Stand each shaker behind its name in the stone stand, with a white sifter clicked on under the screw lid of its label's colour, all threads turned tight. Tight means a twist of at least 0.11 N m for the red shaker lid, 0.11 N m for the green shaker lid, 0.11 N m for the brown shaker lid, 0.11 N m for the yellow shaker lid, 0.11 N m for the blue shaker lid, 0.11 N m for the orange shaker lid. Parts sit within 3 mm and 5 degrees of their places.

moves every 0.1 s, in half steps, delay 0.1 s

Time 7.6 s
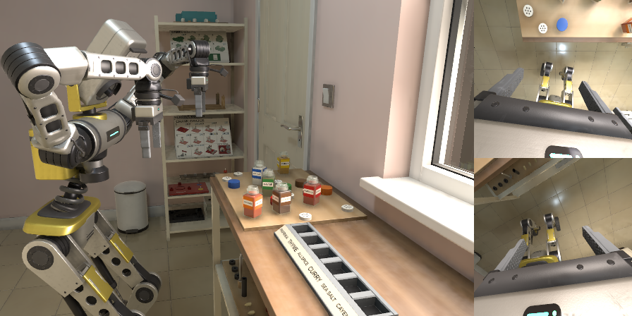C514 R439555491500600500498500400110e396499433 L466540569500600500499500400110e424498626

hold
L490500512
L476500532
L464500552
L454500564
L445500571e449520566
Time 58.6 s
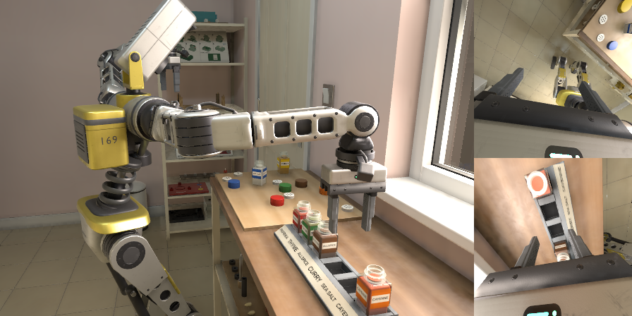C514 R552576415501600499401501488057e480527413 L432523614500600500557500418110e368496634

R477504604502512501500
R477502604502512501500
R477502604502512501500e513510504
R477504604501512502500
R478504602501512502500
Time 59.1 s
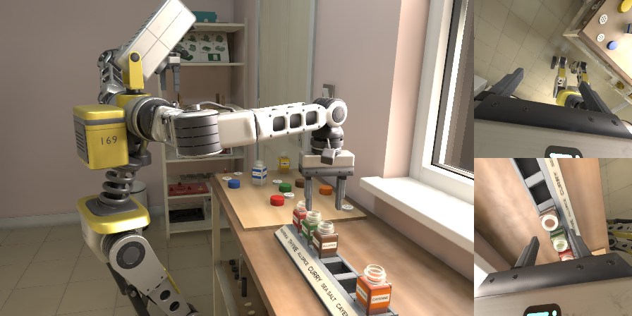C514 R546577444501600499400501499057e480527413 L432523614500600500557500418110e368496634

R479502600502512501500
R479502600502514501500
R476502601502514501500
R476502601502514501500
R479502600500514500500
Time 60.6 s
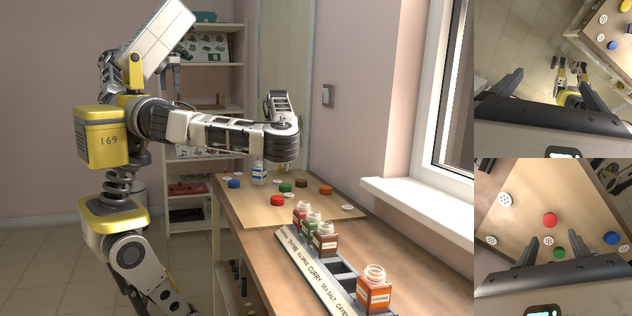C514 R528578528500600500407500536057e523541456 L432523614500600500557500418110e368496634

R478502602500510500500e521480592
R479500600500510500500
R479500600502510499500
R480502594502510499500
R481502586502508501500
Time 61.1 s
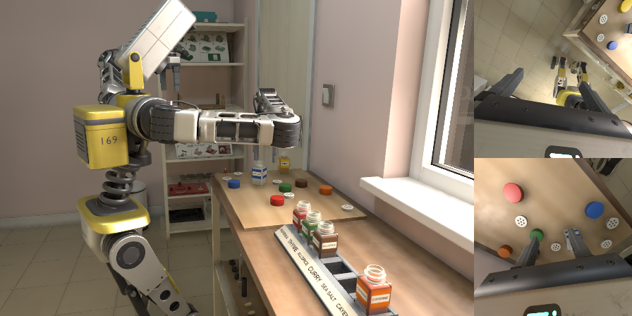C514 R522579556500600500411500545057e528539484 L432523614500600500557500418110e368496634

R483502572
R488500553500502500500
R495500532501502498500
R498500514
hold
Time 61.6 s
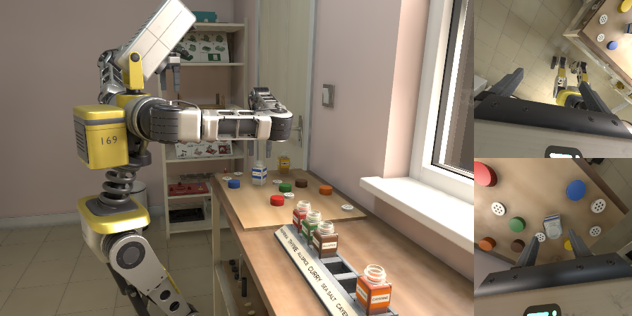C514 R519579572500600499412501548057e525538501 L432523614500600500557500418110e368496634

hold
R500524500
R500546500500498500500
R501556498
R501556498
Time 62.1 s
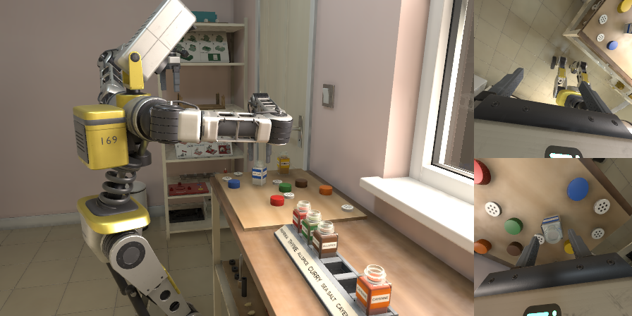C514 R519585572500600500412501548057e525540501 L432523614500600500557500418110e368496634

R498546499
R500532500
R500520500
R500512500
hold
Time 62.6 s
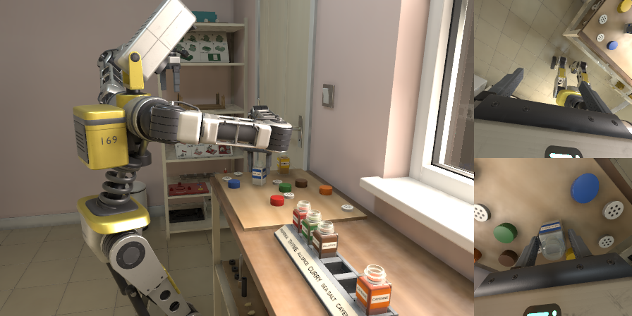C514 R519595572500600500412501548057e525546500 L432523614500600500557500418110e368496634

hold
hold
R500500500500500500460
R500500500500500500460
R500500500500500500460
R500500500500500500490
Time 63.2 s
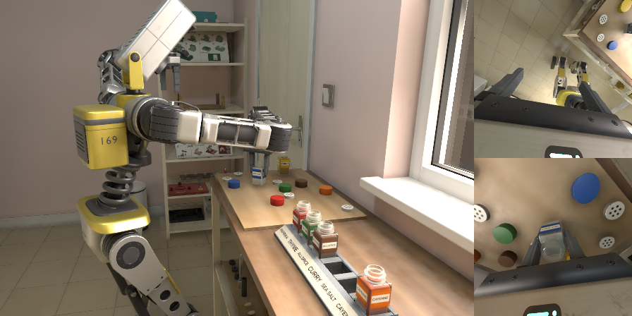C514 R519596572500600500412501548043e525546500 L432523614500600500557500418110e368496634

R500500500500500500490
R500500500500500500490
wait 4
R500478500
R501454498
R503430490500498500500
R505416476500496500500
R509416455500494500500e511452462
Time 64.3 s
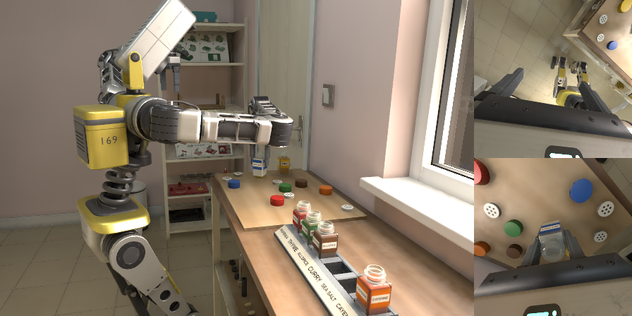C514 R519584570501600500412501547043e525542500 L432523614500600500557500418110e368496634

R514430431499492502500e513448435 Le498500499
R519452416499492502500e509462419
R522470406500490500500e503468405
R521484400500490500500e497482399
R522490398499490502500e490498401
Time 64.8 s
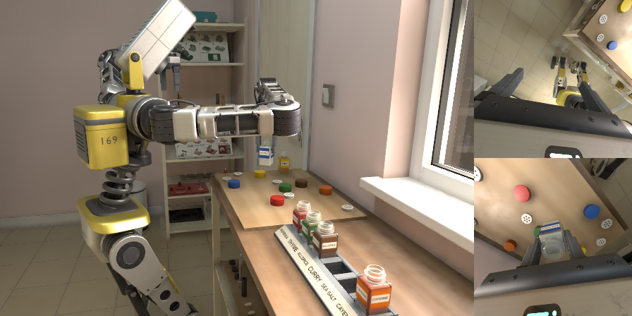C514 R524570548501600501408500539043e528530481 L432523614500600500557500418110e368496634

R522494398498488501500e483502403
R523494401498488499500e476502405
R521494400500488500500e468502405
R521496400500488500500
R523496401500486500500
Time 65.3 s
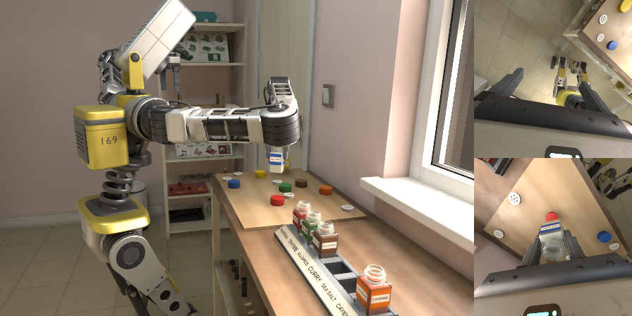C514 R529568520500600501404500529043e522530453 L432523614500600500557500418110e368496634

R523496401498486501500
R522494398498486499500
R522494398500486500500
R521494400500488500500
R523494401498488499500
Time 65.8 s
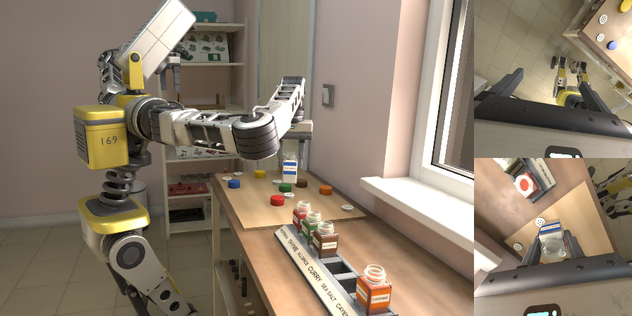C514 R536567492500600501401500516043e507532431 L432523614500600500557500418110e368496634

R523494401498486499500
R521494400500486500500
R521494400500486500500
R523494401498486499500
R523494401498486499500
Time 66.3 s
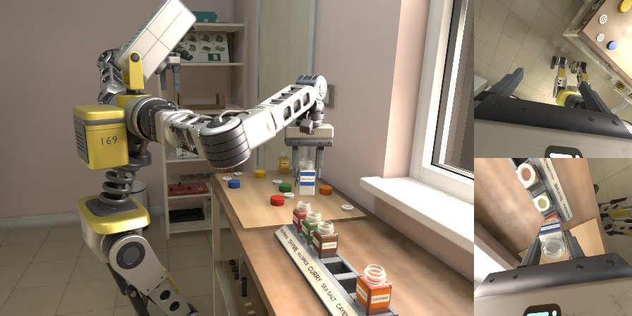C514 R542566464500600500400500503043e492533418 L432523614500600500557500418110e368496634

R521496400500486500500
R521496400500488500500
R522494398498488499500
R521494400498488499500
R523498401498490499500
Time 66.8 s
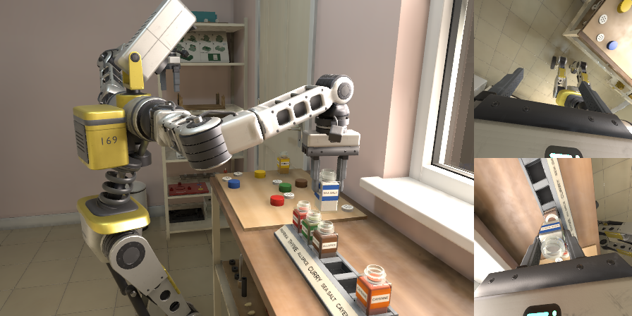C514 R548564435500600500400500491043e483532414 L432523614500600500557500418110e368496634

R523508401498490499500
R522520406501490498500
R518542418499490498500
R516564432498492499500
R511576455498494499500
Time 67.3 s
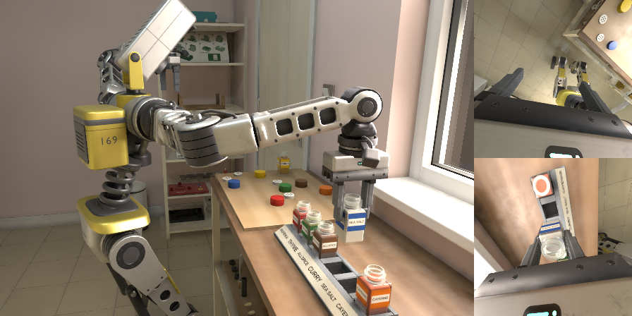C514 R553571410500600500402500482043e482531414 L432523614500600500557500418110e368496634

R508578479
R502562492500498500500
R500542500
R501522502
hold
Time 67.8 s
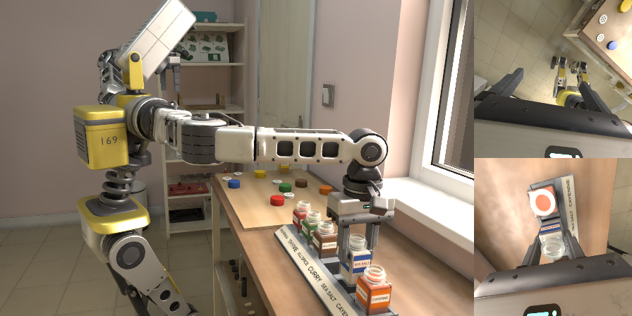C514 R554588405500600500402500479043e482531414 L432523614500600500557500418110e368496634

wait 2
R500500500
R500504500
R500506500
R500508500
R500510500
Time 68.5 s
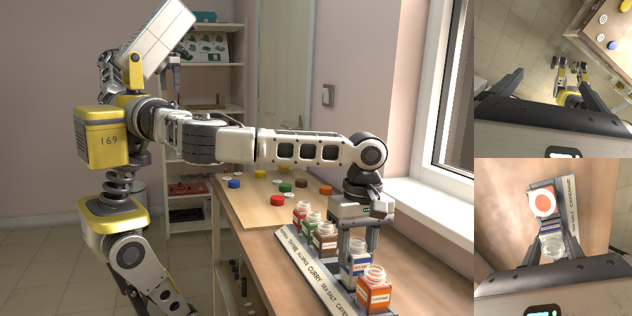C514 R554589405500600500402500479043e483531414 L432523614500600500557500418110e368496634

R500510500
R500508500
R500508500
R500510500
R500510500
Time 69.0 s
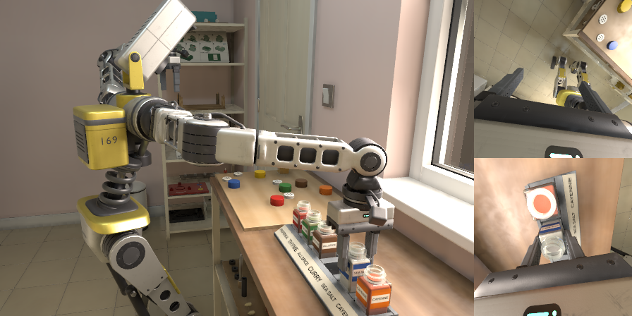C514 R554592405500600500402500479043e483531414 L432523614500600500557500418110e368496634

R500508500
R500508500
R500510500
R500510500
R500508500
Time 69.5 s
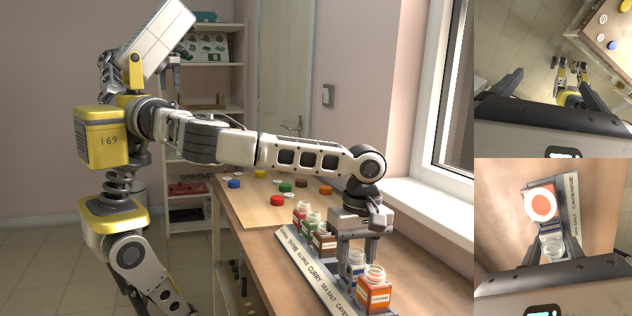C514 R554595405500600500402500479043e483532414 L432523614500600500557500418110e368496634

R500508500500500500500
R501500498
hold
hold
R500502500
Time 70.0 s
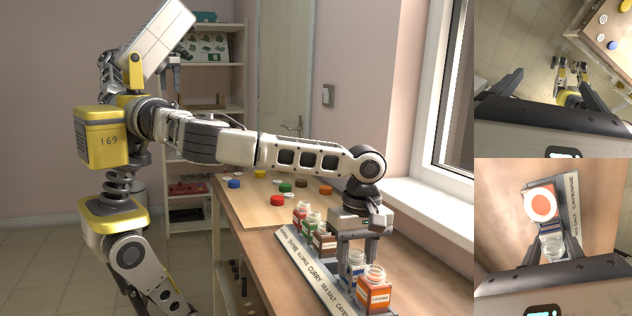C514 R554595405500600500402500479043e483531414 L432523614500600500557500418110e368496634

hold
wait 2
R500506500
R500508500
R500514500
R500516500
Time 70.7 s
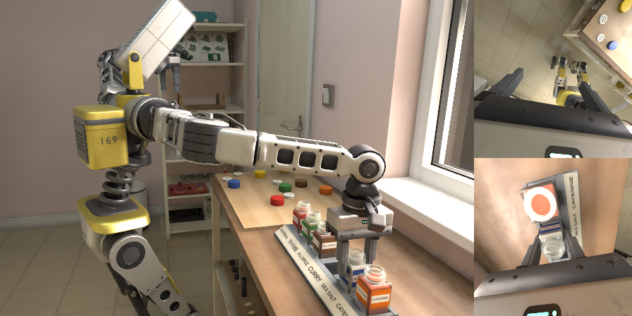C514 R554595405500600500402500479043e483531414 L431523614500600500557500418110e368496634

hold
R501502498
hold
hold
hold
hold
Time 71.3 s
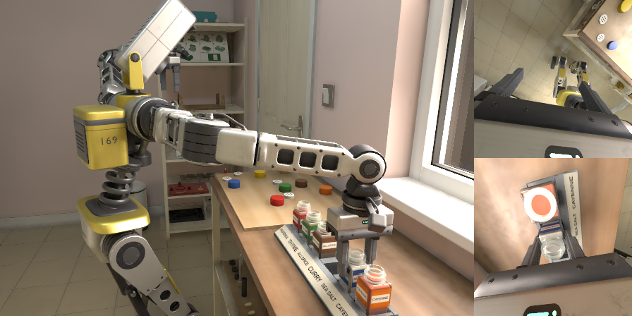C514 R554595405500600500402500479043e483531414 L431523614500600500557500418110e368496634

hold
R500490500
R500478500
R500470500
R500470500
R500482500
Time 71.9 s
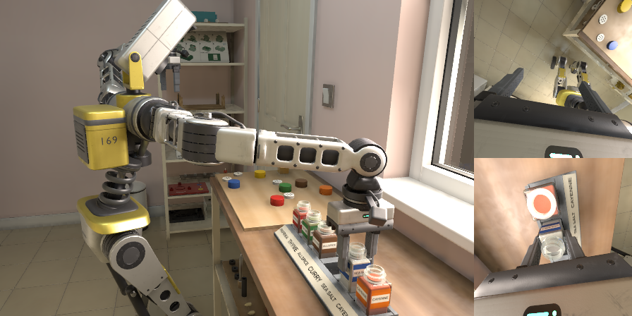C514 R554591405500600500402500479043e483531414 L432523614500600500557500418110e368496634

hold
hold
hold
R499502502
R499504502
R500508500
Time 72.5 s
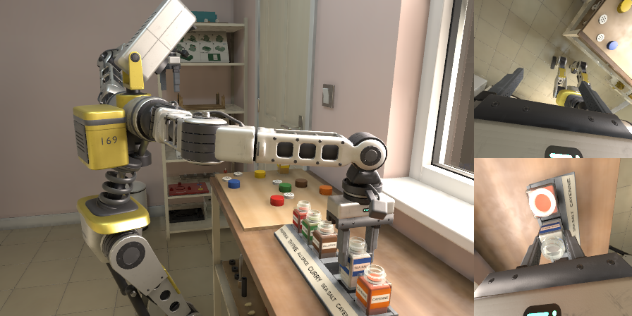C514 R554589405500600500402500479043e482531414 L432523614500600500557500418110e368496634

R498510499
R499510502
R500508500
R500508500
R500510500
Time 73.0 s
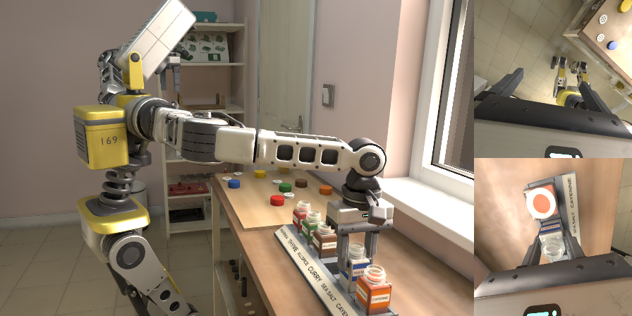C514 R554592405500600500402500479043e482531414 L432523614500600500557500418110e368496634

R499510502
R500510500
R500508500
R500508500
hold
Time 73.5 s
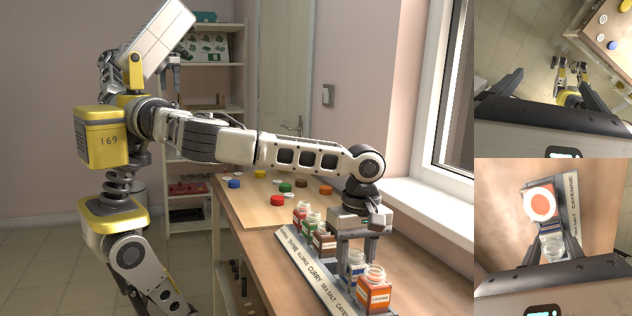C514 R554595405500600500402500479043e483531414 L432523614500600500557500418110e368496634

hold
hold
R500500500
hold
hold
hold
R500500500500500500514
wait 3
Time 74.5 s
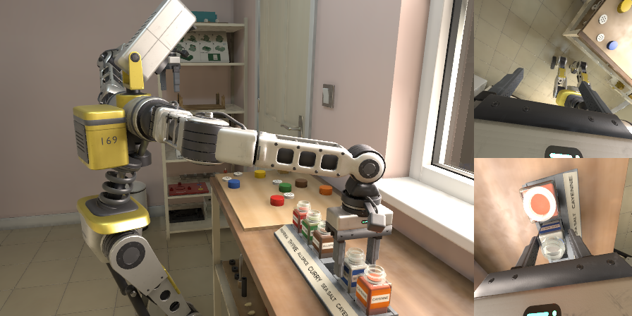C514 R554595405500600500402500479057e483531414 L432523614500600500557500418110e368496634

R500494500
R500474500
R499448502
R499426504
R498422520500496500500
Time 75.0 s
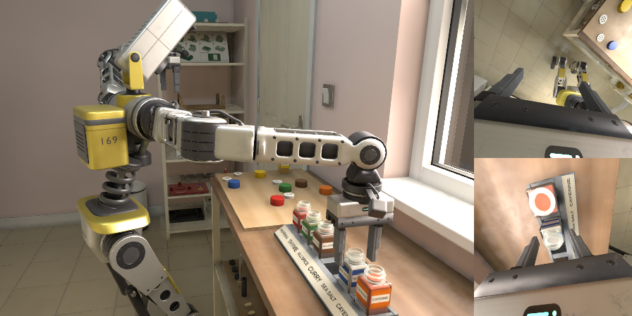C514 R554587406500600500402500479057e482530414 L432523614500600500557500418110e368496634

R497442558498490499500
R495468586496486501500
R496488599496484501500e504508501
R495500603498482499500
R496502605498480499500
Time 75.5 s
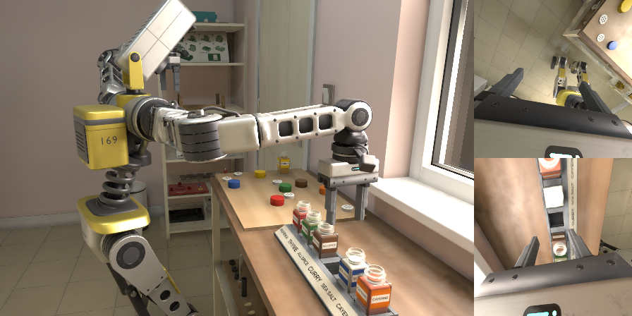C514 R553576425501600497405500468057e482530414 L432522614500600500557500418110e368496634

R496502605498478499500
R494502605496478499500
R494504605496478499500
R496502605497476497500
R496502603497476497500
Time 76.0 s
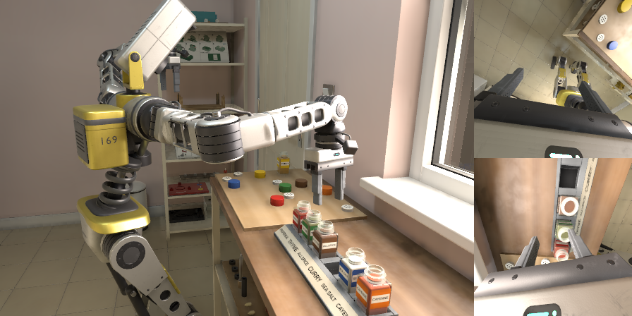C514 R552576455504600493414500449057e490531417 L432523614500600500557500418110e368496634

R495502603497476497500
R496502603497474497500
R496502603497474497500
R496502605497474497500
R496500605497474497500
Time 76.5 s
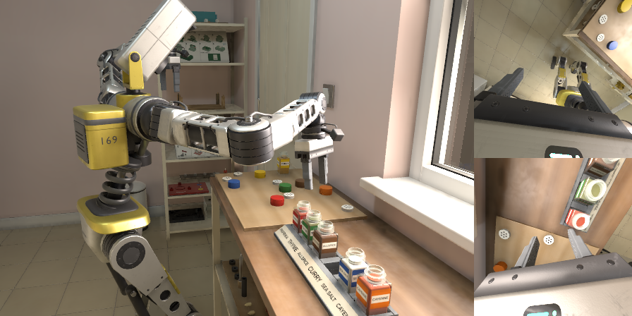C514 R551577484509599491429500430057e504535428 L432523614500600500557500418110e368496634

R496500605497474497500e555510568
R496502603497472495500e551504576
R496502603497472495500e546504578
R496502603499472496500
R496502605499474496500
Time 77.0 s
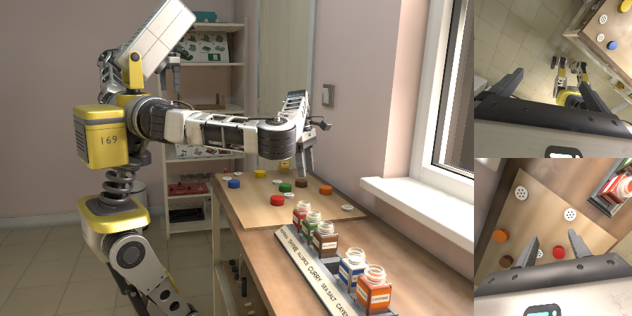C514 R550577513515598491450499413057e520537448 L432523614500600500557500418110e368496634

R496500605499474496500
R496500605499474496500
R496502605500474494500
R498502606500474494500
R496502605500474494500
